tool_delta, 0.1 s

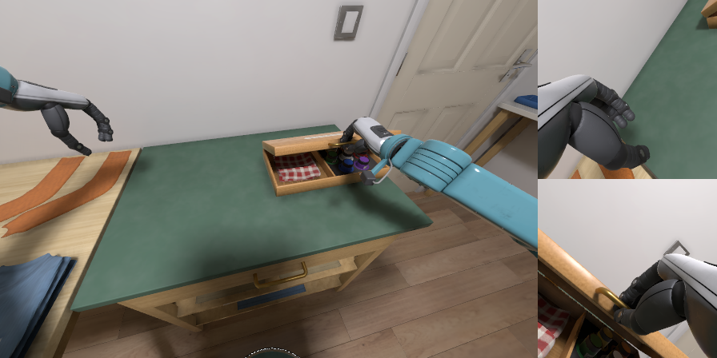R 214 283 424, -14 78 61, -18 -63 76, 0, tips 15 42 123, 21 50 124, 4 49 123. L -383 221 338, 0 100 0, -14 0 -99, 38, tips 15 -20 124, 21 -74 125, 4 -73 126. Base. Head -7 45. Camera 445, 0 70 71, 100 0 0

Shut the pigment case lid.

R500457518497500500500t503515493i499489495m500498499 L500501500500500500501t500500501i500500500m500500500 B500500500 E501500
